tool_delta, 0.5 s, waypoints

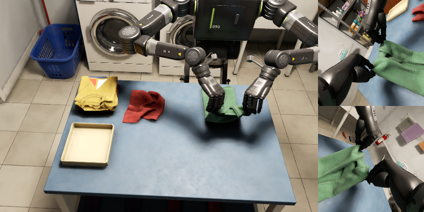R 234 875 819, -1 97 -25, 68 -18 -71, 0, tips 16 48 124, 19 60 125, 3 49 127, -12 48 121, -27 49 110. L 380 875 813, -1 97 -25, 73 18 66, 0, tips 17 -45 124, 22 -59 127, 3 -46 124, -13 -47 122, -28 -49 109. Base. Camera 1034, 1 73 69, 100 -2 0

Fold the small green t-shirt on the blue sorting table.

R503496495500499500500t506543472i502476489m502485491r500500500l499501500 L504503495500500500500t505457471i496531485m503509495r500500500l500500500 B387500500
